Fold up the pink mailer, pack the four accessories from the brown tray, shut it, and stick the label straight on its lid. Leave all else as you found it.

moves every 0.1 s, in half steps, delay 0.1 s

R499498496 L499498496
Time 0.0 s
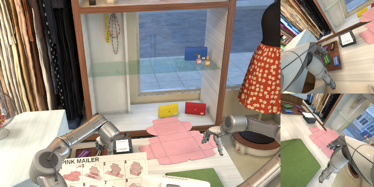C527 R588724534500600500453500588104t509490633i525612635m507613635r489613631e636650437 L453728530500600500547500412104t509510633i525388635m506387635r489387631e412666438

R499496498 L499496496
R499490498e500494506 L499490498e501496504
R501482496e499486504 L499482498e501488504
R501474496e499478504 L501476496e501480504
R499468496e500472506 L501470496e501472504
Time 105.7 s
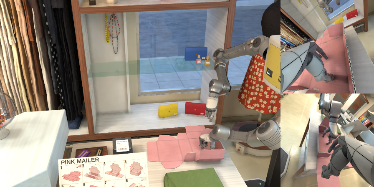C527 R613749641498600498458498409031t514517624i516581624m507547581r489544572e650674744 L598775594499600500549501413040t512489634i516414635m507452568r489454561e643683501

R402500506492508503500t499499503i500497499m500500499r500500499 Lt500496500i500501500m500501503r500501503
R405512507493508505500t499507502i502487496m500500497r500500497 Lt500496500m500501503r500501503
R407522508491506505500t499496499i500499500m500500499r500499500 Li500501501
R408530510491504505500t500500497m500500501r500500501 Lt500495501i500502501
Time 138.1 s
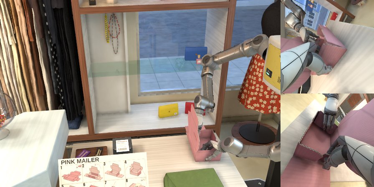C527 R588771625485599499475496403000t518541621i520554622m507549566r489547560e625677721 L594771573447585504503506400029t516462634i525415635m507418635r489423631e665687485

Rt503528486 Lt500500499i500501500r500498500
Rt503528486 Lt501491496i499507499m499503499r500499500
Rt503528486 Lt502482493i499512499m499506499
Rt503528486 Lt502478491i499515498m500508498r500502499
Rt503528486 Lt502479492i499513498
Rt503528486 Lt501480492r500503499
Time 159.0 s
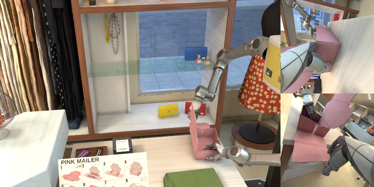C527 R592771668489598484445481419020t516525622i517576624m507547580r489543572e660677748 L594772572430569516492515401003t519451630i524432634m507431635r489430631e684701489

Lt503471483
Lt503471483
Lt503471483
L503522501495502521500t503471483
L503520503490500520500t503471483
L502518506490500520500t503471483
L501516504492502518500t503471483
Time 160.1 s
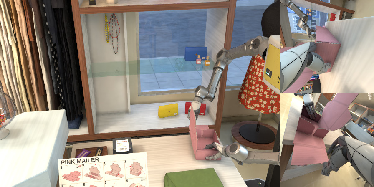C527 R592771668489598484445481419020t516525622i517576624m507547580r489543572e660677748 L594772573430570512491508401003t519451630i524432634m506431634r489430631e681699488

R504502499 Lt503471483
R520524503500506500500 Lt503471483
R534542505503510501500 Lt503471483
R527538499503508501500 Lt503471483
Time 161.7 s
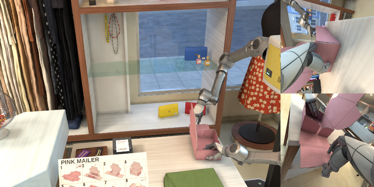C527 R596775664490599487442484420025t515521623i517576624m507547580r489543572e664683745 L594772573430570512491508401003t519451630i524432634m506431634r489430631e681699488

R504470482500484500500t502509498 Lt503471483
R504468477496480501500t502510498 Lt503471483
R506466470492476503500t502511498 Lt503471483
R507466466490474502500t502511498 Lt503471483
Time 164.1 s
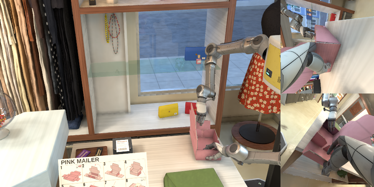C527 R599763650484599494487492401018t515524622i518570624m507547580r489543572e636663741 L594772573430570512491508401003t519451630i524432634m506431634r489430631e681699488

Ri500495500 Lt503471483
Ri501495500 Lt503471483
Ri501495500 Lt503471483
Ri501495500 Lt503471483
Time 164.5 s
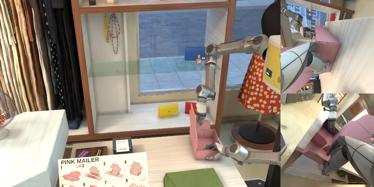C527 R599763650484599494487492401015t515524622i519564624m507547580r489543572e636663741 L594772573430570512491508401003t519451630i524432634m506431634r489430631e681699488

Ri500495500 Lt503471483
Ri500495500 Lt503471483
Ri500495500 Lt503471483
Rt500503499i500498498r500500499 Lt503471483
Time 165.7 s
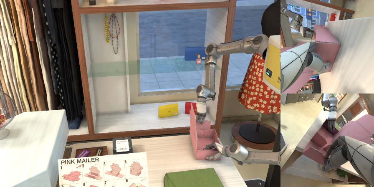C527 R599763650484599494487492401000t517534621i523549620m507547573r489544565e636663741 L594772573430570512491508401003t519451630i524432634m506431635r489430631e681699488

Rt501511497i500493496m500500497r500501497 Lt503471483
Rt501511497i501492495m500500497r500501497 Lt503471483
Rt501511497m500501497 Lt503471483
R499496498t501511497r500501498 Lt503471483
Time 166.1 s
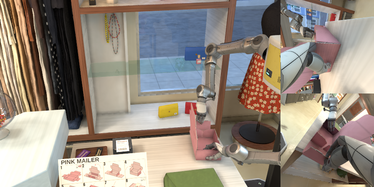C527 R599763650484599494487492401000t517535622i521549621m507547570r489545561e636663741 L594772573430570512491508401003t519451630i524432634m506431635r489430631e681699488

R501474502491500499500t501511497m500501499r500501499 Lt503471483
R503450503484500497500t501511497m500501499 Lt503471483
R502442495482500498500t501510497r500501500 Lt503471483
R500446483482498498500t501510496 Lt503471483
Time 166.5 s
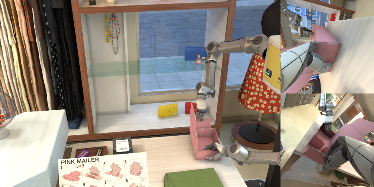C527 R599756650486598486487484402000t517535622i521549621m507549568r489546560e638660744 L594772572430570513491509401003t519451630i524431634m506431635r489430631e681699488

R499454467496500499500t501510496 Lt503471483
R499464449511500502500t501510497 Lt503471483
R499474439523500504500t500510497 Lt503471483
R499480432528500507500t500511497e415472435 Lt503471483
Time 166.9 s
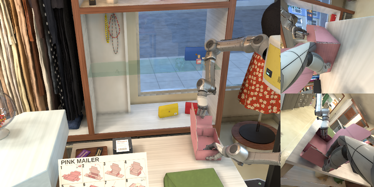C527 R599747642485598487487485402000t517535622i521549621m507549568r489547560e635656743 L594772572430570513490509401003t519451630i524432634m506431634r489431631e682699488

R500488434531502508500t500511497 Lt503471483
R500494441531500510500t500511496 Lt503471483
R500498453526498508500t500511496i502490493 Lt503471483
R500502470517500505500t500511497 Lt503471483
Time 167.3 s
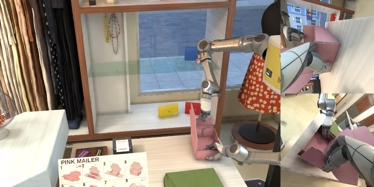C527 R598745630478597509487506401000t517534622i521550622m507549568r489547560e618651728 L594772572430570512491509401003t519451630i524432634m506431634r489430631e681699488

R502502506497500499500t500511497 Lt503471483
R503500544476500494500t500511497 Lt503471483
R504504564467500491500t500511497 Lt503471483
R502512571465498491500t500511497 Lt503471483
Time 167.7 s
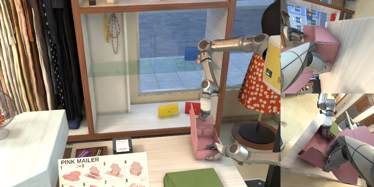C527 R599746633481598503487501401000t517535622i521549621m507549567r489547560e619651729 L594772573430570512491509401003t519451630i524432634m506431634r489430631e681699488

R502522576466498493500t500510497 Lt503471483
R504530575470500494500t500510497 Lt503471483
R503522550482500496500t500510497 Lt503471483
Rt500510497 Lt503471483
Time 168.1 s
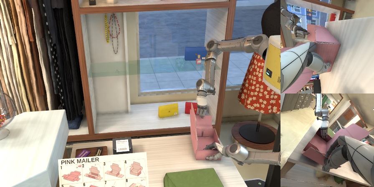C527 R600750648486597481487479403000t517535622i521549621m507549567r489547560e638657744 L595772573430570512491508401003t519451630i524432634m506431635r489430631e681699488

Rt500510496 Lt503471483
Rt500510496 Lt503471483
Rt500510496 Lt503471483
Rt500510497 Lt503471483
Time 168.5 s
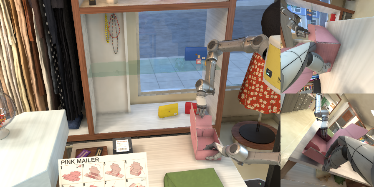C527 R599751648486597479487478403000t517535622i521549621m507549567r489547560e640658746 L594772573430570512491509401003t519451630i524432634m506431635r489430631e681699488

R501502502t500508498i501493495 Lt503471483
R501502504498500501500t500503499i500497498 Lt503471483
R501502504496500499500t500499500i500501500 Lt503471483
R500502506496500499500 Lt503471483
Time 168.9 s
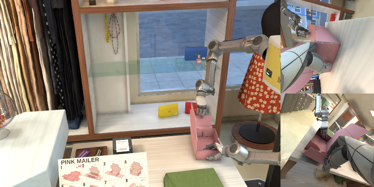C527 R600751649486597478487476404000t517534622i521549621m507549567r489547560e641659746 L594772573430570512491509401003t519451630i524432634m506431635r489430631e681699488

R500502506494498500500i500501500 Lt503471483
R500502506493498498500t500499499 Lt503471483
R500502506493500498500t500497500i500502501 Lt503471483
R501502508491500499500t499493500i499509502m500499503r500499503 Lt503471483
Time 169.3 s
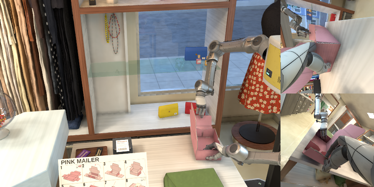C527 R599752650487596473488472405001t517533622i521551622m507549567r489547560e643660747 L595772573430570512491508401003t519451630i524432634m506431635r489430631e681699488

R502500512489500500500t499491500i498517502m500499505r500497506 Lt503471483
R503486520489500500500t498489500i497520501m500499506r500497507 Lt503471483
R505472530491500499500t498489503i497517500m500500507r500498507 Lt503471483
R511470541492510496500t498490505i498514500m500500506 Lt503471483
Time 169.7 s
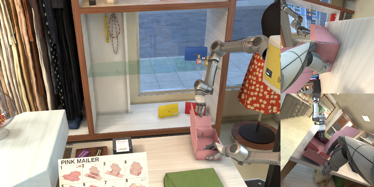C527 R600750654488593466488465407021t515522622i518570624m507548573r489544567e647661749 L595772573430570512491508401003t519451630i524432634m506431635r489430631e681699488

R516474550494522494500t499494504m500500505r500500503 Lt503471483
R523488551492530495500t500498501m500499503 Lt503471483
R524502549492532495500r500500501 Lt503471483
R517506530495520498500t500501499 Lt503471483
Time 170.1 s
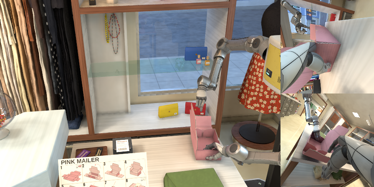C527 R603746665486592463471460413033t513515626i517581624m507547579r489543571e661658756 L595772573430570512491508401003t519451630i524432634m506431635r489430631e681699488

R505504509t501502498 Lt503471483
R499502498502502499500t501502498m500500501 Lt503471483
R499500496t501502497 Lt503471483
Rt501502498 Lt503471483
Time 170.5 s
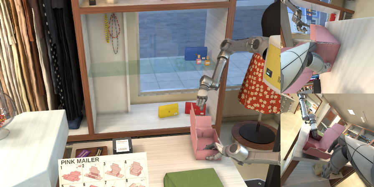C527 R604746668485592463465460415030t514517624i517581624m507547580r489543571e668660758 L595772573430570512491508401003t519451630i524432634m506431635r489430631e681699488

Rt501502499 Lt503471483
Lt503471483
Lt503471483
R501498497 Lt503471483
Lt503471483
Lt503471483
Lt503471483
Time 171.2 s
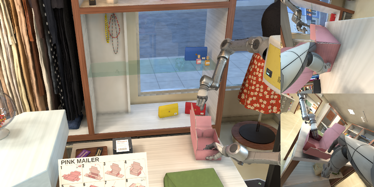C527 R605746668484592463465460415028t515519623i517581624m507547581r489543571e668660758 L595772573430570512491508401003t519451630i524432634m506431635r489430631e681699488

Lt503471483
Ri500502501 Lt503471483
Rt499496506i500509508m499501512r500499506 Lt503471483
Rt497485511i503520512m498510533r499502528 Lt503471483
Rt495475510i504525509m498540550r499523552 Lt503471483
Rt496477504i506519502m500556540r499562551 Lt503471483
Ri506509499m501547518r501561530 Lt503471483
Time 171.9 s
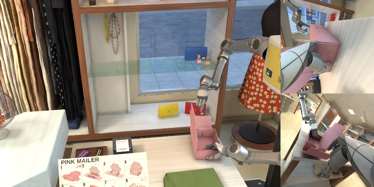C527 R605746668484592463465460415060t511505634i519603636m505558617r488545602e668660758 L595772573430570512491508401003t519451630i524432634m506431635r489430631e681699488

Rt499494498i504503499m502527502r501544506 Lt503471483
Ri502504499m501514500r501519499 Lt503471483
Rr500508499 Lt503471483
Rt500499500 Lt503471483
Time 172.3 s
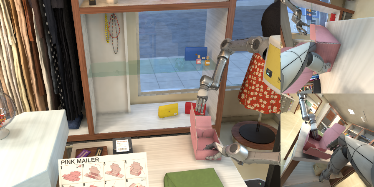C527 R605746668484592463465460415102t509491633i524609636m507609635r489610632e668660758 L595772573430570512491508401003t519451630i524432634m506431635r489430631e681699488

R502502499t501506501i500498500m500493500r500496500 Lt503471483
R502508499t502510501i500494500m500489500r500492500 Lt503471483
R502512499t502513501i500491500m500488500r500490500 Lt503471483
R502514499t502511500i500491500m500490500r500490500 Lt503471483
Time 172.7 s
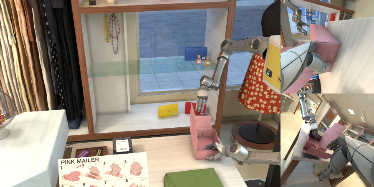C527 R605747668484592463465460415095t510496634i525608636m507605635r489609632e669661758 L595772573430570512491508401003t519451630i524432634m506431635r489430631e681699488

R502514499t502510500i500490500m500490500r500490500 Lt503471483
R502514499t502510500i500490500m500490500r500489500 Lt503471483
R502514499t502511500i500489500m500489500r500489500 Lt503471483
R502512499t502511500i500489500m500489500r500489500 Lt503471483
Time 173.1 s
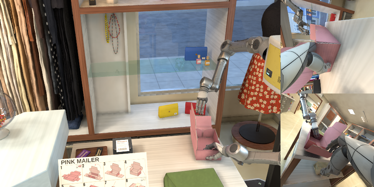C527 R605750668484591463465460415068t512509634i525595635m506592635r489595632e669663757 L595772573430570512491508401003t519451630i524432634m506431635r489430631e681699488

R502512499t502510500i500489500m500493500r500489500 Lt503471483
R502512499t500502500i500494500m500495500r500495500 Lt503471483
R502514499t500502500i500495500m500496500r500495500 Lt503471483
R502514499t500499500i500499500m500499500 Lt503471483
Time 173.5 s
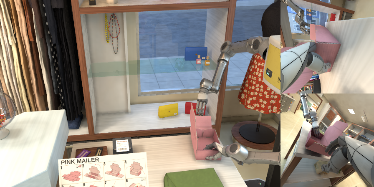C527 R605753669484592463465460415045t514521634i525582635m506582635r489582632e669665756 L595772573430570512491508401003t519451630i524432634m506431635r489430631e681699488

R502512499t500509499i500495499m500498499 Lt503471483
R502512499500502500500t500501500i500499500m500499500 Lt503471483
R502514499t500502500i500499500m500499500 Lt503471483
R502514499t500498500 Lt503471483
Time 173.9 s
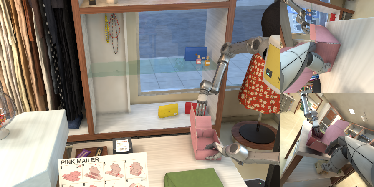C527 R605756669484591463465460416038t514525634i524578635m506579635r489580632e669667756 L595772573430570512491508401003t519451630i524432634m506431635r489430631e681699488

R501512497 Lt503471483
R500512500 Lt503471483
R500512500 Lt503471483
R502512499 Lt503471483
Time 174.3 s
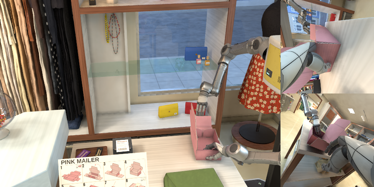C527 R605760669484591463464460416040t514523634i525579635m506579635r489580632e669670755 L595772573430570512491508401003t519451630i524432634m506431635r489430631e681699488

R501506491498498501500 Lt503471483
R500494477494498502500 Lt503471483
R499486467493496505500 Lt503471483
R497484463493496505500 Lt503471483
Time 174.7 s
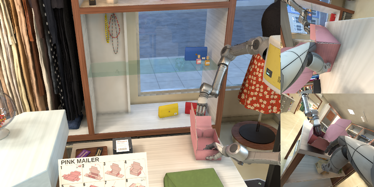C527 R605761667484590461465457416040t514523634i525579635m506579635r489580632e669672754 L595772573430570512491508401003t519451630i524432634m506431635r489430631e681699488

R496482459492494503500 Lt503471483
R497478456492492503500 Lt503471483
R496478455494492502500 Lt503471483
R496478453494492502500 Lt503471483
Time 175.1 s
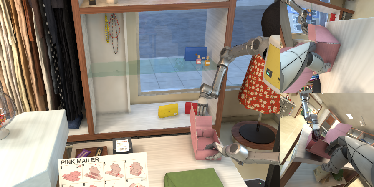C527 R605757658483588455470452417040t514523634i525579635m506579635r489580632e667674752 L595772573430570512491508401003t519451630i524432634m506431635r489430631e681699488

R497482450492490503500 Lt503471483
R496490448490488502500 Lt503471483
R495496451488488502500 Lt503471483
R495502451488488502500 Lt503471483
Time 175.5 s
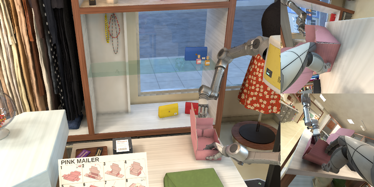C527 R604753648486585449477447418039t514523634i524578635m506578635r489580632e661676748 L595772573430570512491508401003t519451630i524432634m506431635r489430631e681699488

R495506451488488502500 Lt503471483
R494510453486488503500i501501500 Lt503471483
R494514455491490503500 Lt503471483
R495514457496492501500 Lt503471483
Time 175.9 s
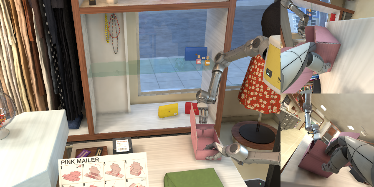C527 R603754637489579439486438423039t514523634i525578635m506578635r489580632e654682742 L595772573430570512491508401003t519451630i524432634m506431635r489430631e681699488

R493514464506492498500i500501501 Lt503471483
R488514472515492499500i500500501 Lt503471483
R486516478523492498500 Lt503471483
R488514483532496499500i500499500 Lt503471483
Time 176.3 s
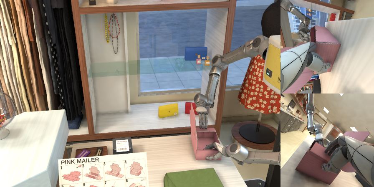C527 R601757630493580441491440420040t514523634i525579636m506578635r489580632e647684736 L595772573430570512491508401003t519451630i524432634m506431635r489430631e681699488

R493512488537498502500m500501501 Lt503471483
R500512487536500504500t500501501 Lt503471483
R500512489534502505500 Lt503471483
R502512489534502507500 Lt503471483
